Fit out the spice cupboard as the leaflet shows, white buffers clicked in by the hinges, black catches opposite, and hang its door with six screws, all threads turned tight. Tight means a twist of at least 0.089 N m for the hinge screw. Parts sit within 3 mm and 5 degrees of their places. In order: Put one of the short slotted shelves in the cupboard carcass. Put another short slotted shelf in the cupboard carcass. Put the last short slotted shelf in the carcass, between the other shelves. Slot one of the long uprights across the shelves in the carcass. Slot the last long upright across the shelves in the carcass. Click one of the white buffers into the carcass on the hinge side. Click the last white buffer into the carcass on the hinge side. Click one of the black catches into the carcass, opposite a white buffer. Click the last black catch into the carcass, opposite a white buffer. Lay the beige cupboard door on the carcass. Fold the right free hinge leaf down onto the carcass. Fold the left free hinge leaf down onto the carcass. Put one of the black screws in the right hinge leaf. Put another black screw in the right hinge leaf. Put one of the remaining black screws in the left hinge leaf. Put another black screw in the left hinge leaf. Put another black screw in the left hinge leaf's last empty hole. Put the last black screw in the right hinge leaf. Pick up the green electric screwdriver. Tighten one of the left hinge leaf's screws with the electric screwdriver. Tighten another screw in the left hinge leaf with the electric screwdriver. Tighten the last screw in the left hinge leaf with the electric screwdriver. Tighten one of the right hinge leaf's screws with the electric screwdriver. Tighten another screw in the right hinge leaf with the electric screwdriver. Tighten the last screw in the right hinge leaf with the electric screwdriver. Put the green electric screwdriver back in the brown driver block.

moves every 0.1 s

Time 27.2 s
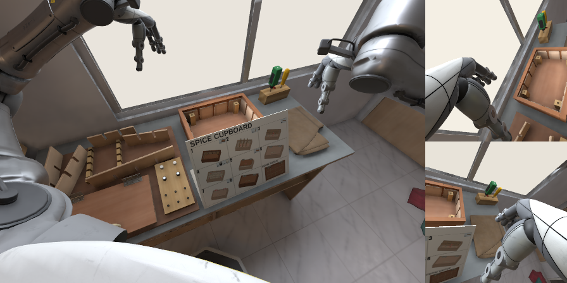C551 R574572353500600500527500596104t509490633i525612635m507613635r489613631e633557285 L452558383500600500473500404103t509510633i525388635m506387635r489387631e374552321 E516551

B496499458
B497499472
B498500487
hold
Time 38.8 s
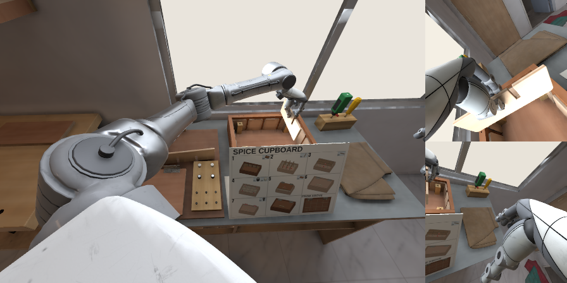C548 R617573310500600500565500576104t509490633i525612635m507613635r489613631e642558219 L591625404511599500401511499002t517460634i526442636m507442635r489454561e482581363 E541548

L511516498500504499500t508450467
L503508499t508450467
Lt508450467
Lt508450467
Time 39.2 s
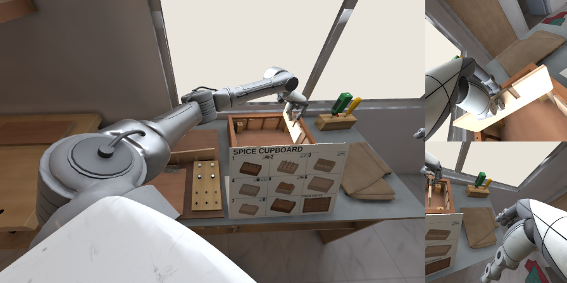C548 R617573310500600500565500576104t509490633i525612635m507613635r489613631e642558219 L594628404512599500401512501002t517460634i526442636m507442635r489454561e487582362 E541548

Lt508450467
Lt508450467i491531482
Lt508450467
Lt508450467
L498499499t508450468
Lt508450468
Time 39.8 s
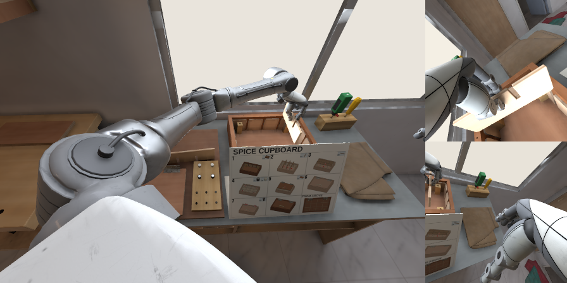C548 R618573310500600500565500576104t509490633i525612635m507613635r489613631e642558219 L593628404512599500401512501002t517460634i526442636m507442635r489454561e487582362 E541548

Lt508450467
Lt508450467
Lt508450467
L500500501496497501500t508450468
L501503503493494502500t508450468m497525484
L501506502494496501500t508450467
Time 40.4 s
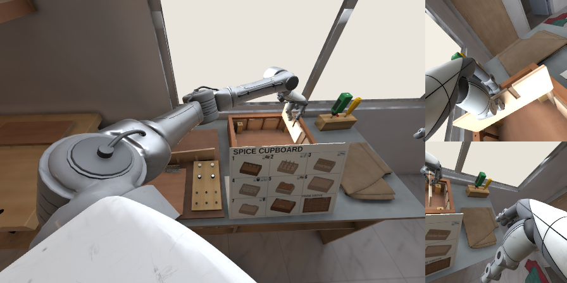C548 R618573310500600500565500576104t509490633i525612635m507613635r489613631e642558219 L594629405511599495401511496002t517460634i526442636m507442635r489454561e489581361 E541548

L500508500498498500500t508450467
L499507500t508450467m497525483
L498505500t508450468
L498503500501500500500t508450468
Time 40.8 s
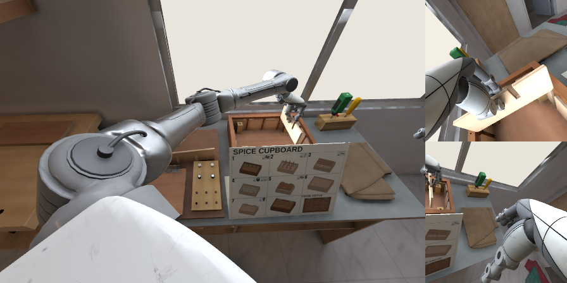C548 R617573310500600500565500576104t509490633i525612635m507613635r489613631e642558219 L594633405511599493401511494002t517460634i526442636m507442635r489454561e490582360 E541548

L499503499502500500500t508450468
L499505497504500500500t508450468
L499507496505500500500t508450468
L499510496t508450468
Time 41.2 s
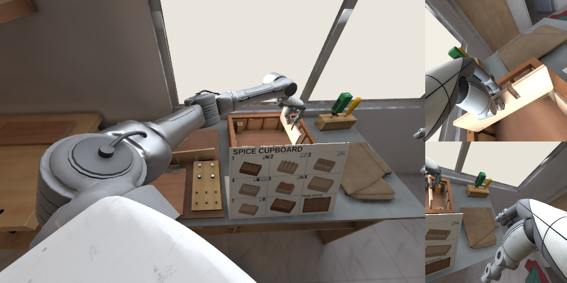C548 R618573310500600500565500576104t509490633i525612635m507613635r489613631e642558219 L594635405511599498401511495002t517460634i526442636m507442635r489454561e489584360 E541548

L499512497t508450468
L499509498t508450468
Lt508450468
Lt508450468
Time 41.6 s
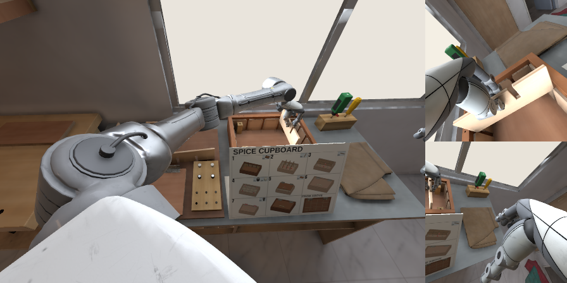C548 R618573310500600500565500576104t509490633i525612635m507613635r489613631e642558219 L594639404511599499401511495002t517460634i526442636m507442635r489454561e489586359 E541548

Lt508450468
Lt508450468
Lt508450468
L499502499t508450468
L499509499t508450468
L498515498t508450468
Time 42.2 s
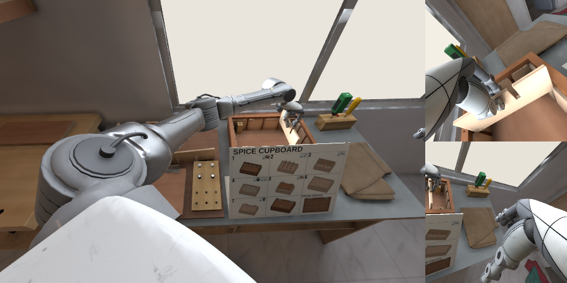C548 R618573310500600500565500576104t509490633i525612635m507613635r489613631e642558219 L594641405511599499401511495002t517460634i526442636m507442635r489454561e490587359 E541548

L498519498t508450468
L499521499t508450468
L499523499t508451468
L499523498t508451468i491532481
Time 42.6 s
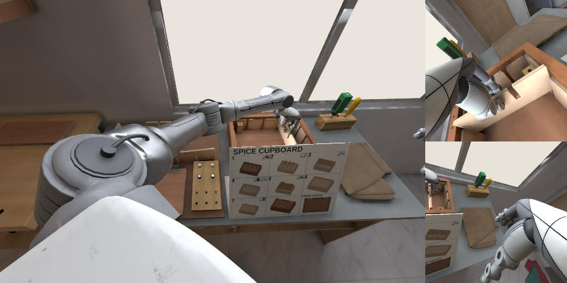C548 R618573310500600500565500576104t509490633i525612635m507613635r489613631e642558219 L594650405511599499401511495002t517460634i526442636m507442635r489454561e492590356 E541548

L499521498t508451468
L499515498t508450468
Lt508450468
Lt508451468
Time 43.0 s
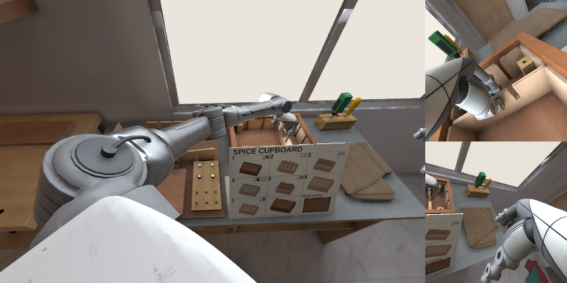C548 R618573310500600500565500576104t509490633i525612635m507613635r489613631e642558219 L594657404511599499401511495002t517460634i526442636m507442635r489454561e495592354 E541548

L498499499t508450468
Lt508450468
Lt503472488i496517492m498513493
Lt500501500i500501500m500501500
Li499499500m501500500
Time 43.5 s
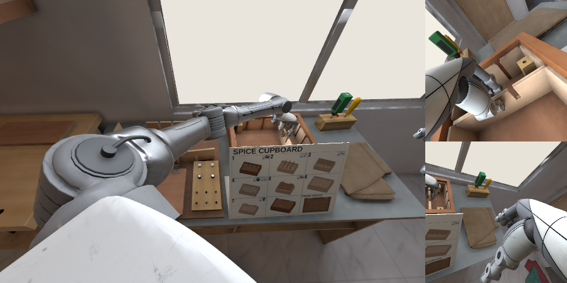C548 R618573310500600500565500576104t509490633i525612635m507613635r489613631e642558220 L594657405511599499401511495005t516462634i528442636m506441635r489454561e495592354 E541548

Lm501499500
Lt500499499i499499499m500499499
Lt500500499m500499499
L499499498t500503499i500495499m500495499r500500501
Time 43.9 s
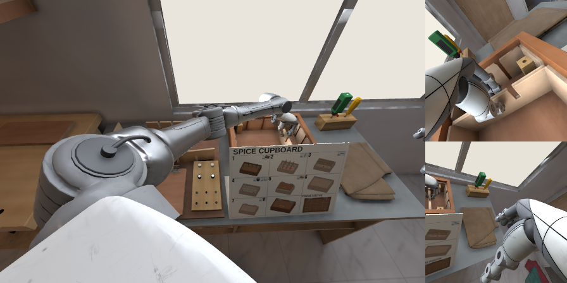C548 R618573310500600500565500576104t509490633i525612635m507613635r489613631e642558219 L594657405511599499401511495008t516463634i526440635m507439635r489454561e495592354 E541548

Lt499506500i500490500m500491500r500502505
Lt499508501i499489500m500490501r500503507
Lt499504501i499493500m500494501r500502507
Li500498500r500500505
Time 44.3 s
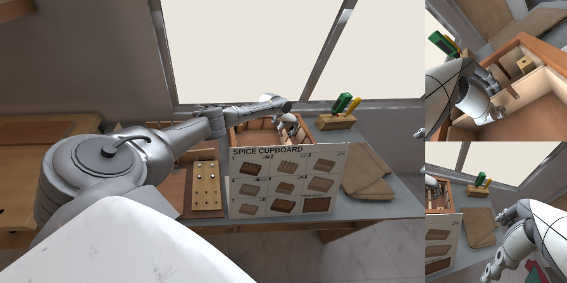C548 R618573310500600500565500576104t509490633i525612635m507613635r489613631e642558220 L594657404511599499401511495025t515470634i525429635m507429635r489457568e495592354 E541548

Lr500500504
L498491499
L498479499
L494467498e487488512
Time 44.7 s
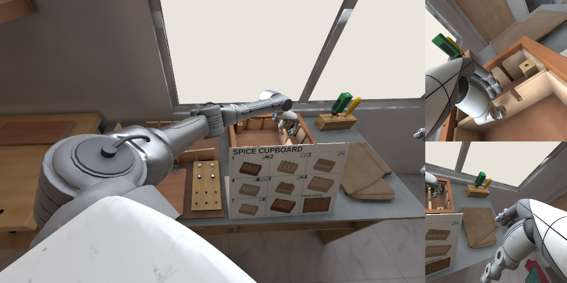C548 R617573310500600500565500576104t509490633i525612635m507613635r489613631e642558219 L594652404511599499401511495024t515470634i526429635m507429635r489457571e493591355 E541548

L487460497500501500500e478487515
L474463497500502500500
L460473497500502500500
L449485496500503500500
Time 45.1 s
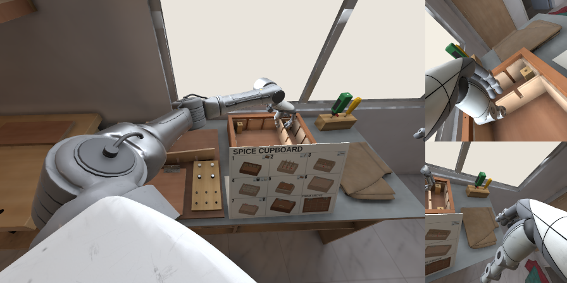C548 R618573310500600500565500576104t509490633i525612635m507613635r489613631e642558219 L582639404511599500401511497024t515470634i526429635m507429635r489457571e478588361 E541548

L443492495499503500500
L441495495499503500500
L440497495499503500500
L441498495499504500500
